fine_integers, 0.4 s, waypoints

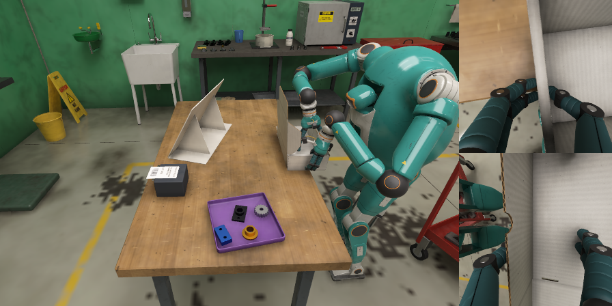R 293 -41 835, -21 18 -96, 98 2 -21, 85, tips 0 -29 148, 12 74 147, -12 73 146. L 355 126 823, 25 -4 -97, -21 -98 -1, 10, tips 0 25 142, 12 -4 147, -12 0 145. Base. Camera 710 1049 1495, -1 -84 -54, -100 2 -2
29287,-4066,83527,-20197,-20246,348,8537,0,-2871,14843,1151,7431,14657,-1152,7321,14577,35528,12600,82282,30820,-3292,3981,1039,0,2519,14243,1152,-434,14690,-1152,-28,14463,0,0,0

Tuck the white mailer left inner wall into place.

29230,-4127,82226,-19630,-19900,1080,8699,0,-2962,14911,1151,7506,14675,-1151,7435,14612,35505,11600,85282,30732,-3397,4065,2999,0,3226,14362,1152,-1938,14557,-1151,-1774,14505,-32,6,0
